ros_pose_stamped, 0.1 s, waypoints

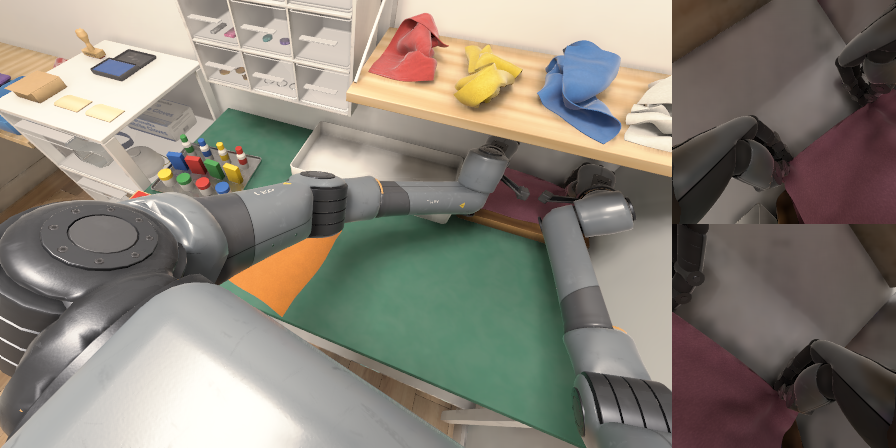R 814 -212 68, 48 -2 -87, 87 -4 48, 0, tips 16 50 120, 24 54 124, 6 56 125, -13 49 121. L 784 -33 84, 46 -5 -88, -88 8 -47, 0, tips 16 -50 120, 25 -58 124, 6 -57 124, -13 -54 121. Base. Camera 111 37 611, 48 29 -83, 52 -85 0
right_pose: {position: {x: 0.8138, y: -0.2117, z: 0.0683}, orientation: {x: 0.699, y: 0.670, z: 0.173, w: 0.181}}
right_gripper: {position: 0.0000}
right_thumb: {thumb_x: 0.0159, thumb_y: 0.0495, thumb_z: 0.1200}
right_index: {index_x: 0.0241, index_y: 0.0539, index_z: 0.1241}
right_middle: {middle_x: 0.0056, middle_y: 0.0562, middle_z: 0.1251}
right_ring: {ring_x: -0.0128, ring_y: 0.0492, ring_z: 0.1214}
left_pose: {position: {x: 0.7840, y: -0.0331, z: 0.0837}, orientation: {x: -0.652, y: 0.719, z: -0.180, w: 0.159}}
left_gripper: {position: 0.0000}
left_thumb: {thumb_x: 0.0159, thumb_y: -0.0495, thumb_z: 0.1196}
left_index: {index_x: 0.0245, index_y: -0.0582, index_z: 0.1238}
left_middle: {middle_x: 0.0056, middle_y: -0.0571, middle_z: 0.1239}
left_ring: {ring_x: -0.0132, ring_y: -0.0538, ring_z: 0.1209}
base: {forward: 0.0000, left: 0.0000, turn_left: 0.000}

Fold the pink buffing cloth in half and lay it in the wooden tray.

right_pose: {position: {x: 0.8143, y: -0.2120, z: 0.0797}, orientation: {x: 0.700, y: 0.670, z: 0.171, w: 0.179}}
right_thumb: {thumb_x: 0.0216, thumb_y: 0.0729, thumb_z: 0.1057}
right_index: {index_x: 0.0222, index_y: 0.0359, index_z: 0.1150}
right_middle: {middle_x: 0.0056, middle_y: 0.0444, middle_z: 0.1192}
left_pose: {position: {x: 0.7818, y: -0.0328, z: 0.0924}, orientation: {x: -0.650, y: 0.716, z: -0.190, w: 0.170}}
left_thumb: {thumb_x: 0.0215, thumb_y: -0.0727, thumb_z: 0.1060}
left_index: {index_x: 0.0227, index_y: -0.0408, index_z: 0.1160}
left_middle: {middle_x: 0.0056, middle_y: -0.0461, middle_z: 0.1189}
left_ring: {ring_x: -0.0133, ring_y: -0.0546, ring_z: 0.1210}
